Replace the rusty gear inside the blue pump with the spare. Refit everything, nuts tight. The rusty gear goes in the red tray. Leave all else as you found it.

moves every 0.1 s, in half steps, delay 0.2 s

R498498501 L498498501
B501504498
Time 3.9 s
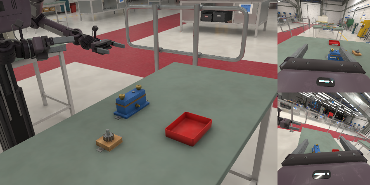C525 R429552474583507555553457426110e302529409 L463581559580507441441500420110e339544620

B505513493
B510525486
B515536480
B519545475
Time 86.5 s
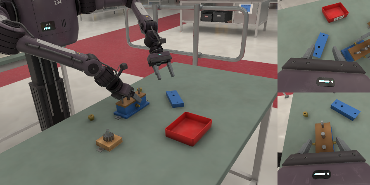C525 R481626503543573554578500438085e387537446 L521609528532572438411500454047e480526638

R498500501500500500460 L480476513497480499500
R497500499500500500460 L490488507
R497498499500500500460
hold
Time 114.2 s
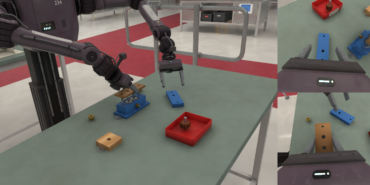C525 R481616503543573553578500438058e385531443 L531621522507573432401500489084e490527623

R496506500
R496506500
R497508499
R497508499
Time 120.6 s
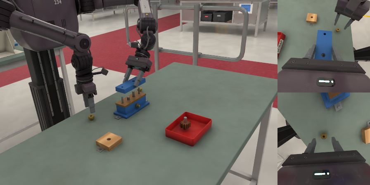C525 R436626482500600500552500415054e386517444 L479609499457573447422500562054e497523605

R498500501
L496496502
hold
hold
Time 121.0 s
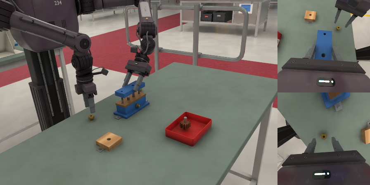C525 R436626482500600500552500415054e386517444 L479612500458573447421500562054e497523603

hold
R498500501
L500498500
hold
hold
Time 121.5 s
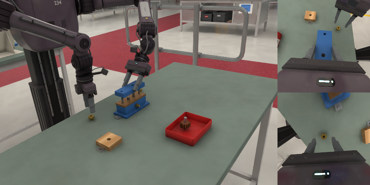C525 R436626482500600500552500415054e386518444 L479613500458573447421500562054e497523603

hold
L496498502
L496502502
L496506502
L498508501
L498508501
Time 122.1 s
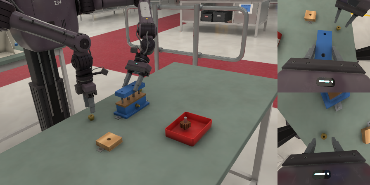C525 R436626482500600500552500415054e386518444 L479614500458573447421500562054e497524603

L496508502
L496508502499500498500
L498508501
L498508501
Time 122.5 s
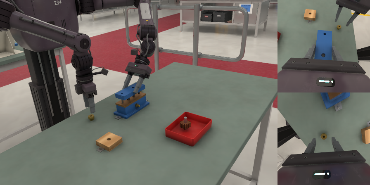C525 R436626482500600500552500415054e386518444 L479616500458573447422500562054e498525602

L496508502
L496508502
L498508501
L498508501
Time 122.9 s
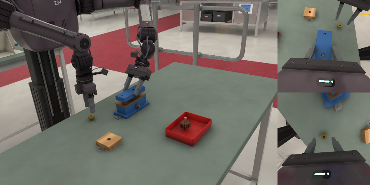C525 R436626482500600500552500415054e386518444 L479618500458573446422500562054e498526601

L496508502
L496508502
L498506501
L498502501
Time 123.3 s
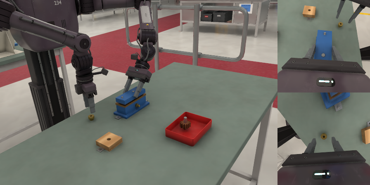C525 R436626482500600500552500415054e386518444 L479621500458573446422500562054e498527601

hold
hold
R497504499500492500500
R497510499500484500500
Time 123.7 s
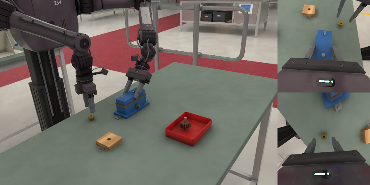C525 R436626482500600500552500415054e386518444 L479622500458573447422500562054e498527600

R496514500500478500500
R496516500500474500500
R497516499500472500500
R498516501499474498500
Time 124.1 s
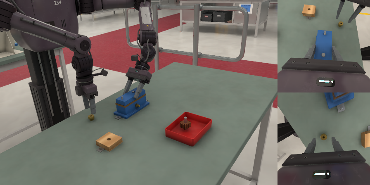C525 R436629482500600500565500424054e387518444 L479622500458573447422500562054e498527600

R496520500499482498500
R497524499500490500500
R497526499
R496524502
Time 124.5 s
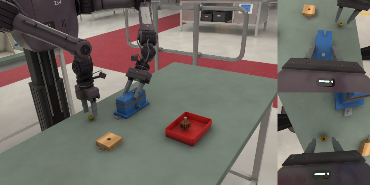C525 R436633482500600500575500434054e388520445 L479622500458573447422500562054e498527600

R498514501
hold
hold
R496498500500500500460 L496502500500500500528
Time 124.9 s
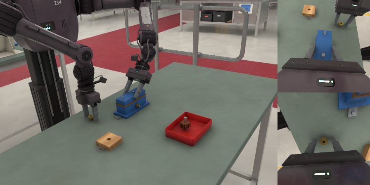C525 R436637482500600500575500434054e389522446 L479622500457573446422500562054e498527600

R496498500500500500460
R497500499500500500460
R497500499500500500460
R498498501500500500466
hold
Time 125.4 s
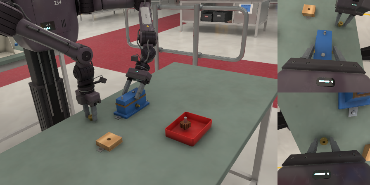C525 R436638482500600500575500434027e389522446 L479622500457573446422500562082e498527600

L498496501
hold
hold
hold
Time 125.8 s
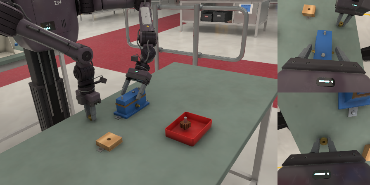C525 R436637482499600500575500434026e389522446 L479622500457573446422500562082e498527600

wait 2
L501474508
L510448517
L515434524
R496494502 L514434531502498499472
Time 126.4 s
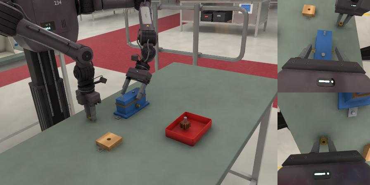C525 R436637482499600500575500434026e389522446 L480618501457573446422500562082e497525604

R496474500499494498500 L513448534506484504500
R497450499499484498500 L512468536512466508500
R497424499500472500500e492438501 L510486542518452512500
R498408501501458502500e488426503 L509496546521442513500
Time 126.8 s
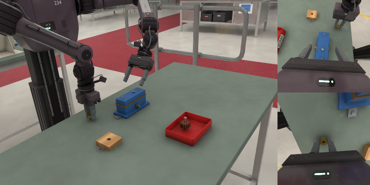C525 R436632482500600500579499439026e388518445 L484606509463574445414495551062e494522616

R513404505500448500500 L510504548521438513500
R533410510500442500500 L509506551522438514500
R558436513501442502500 L509506551522440514500
R583464520500444500500 L509508551522440514500
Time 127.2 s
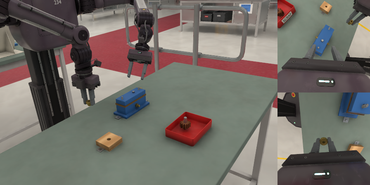C525 R438614483501600500594499466026e387503448 L486606518479580444402482512054e487523628

R596486523500446500500 L509508551524438514500
R596498525500450500500 L510506552523438512500
R589508522499452498500 L507506550521440513500
R572514519499454498500 L501510548522440514500
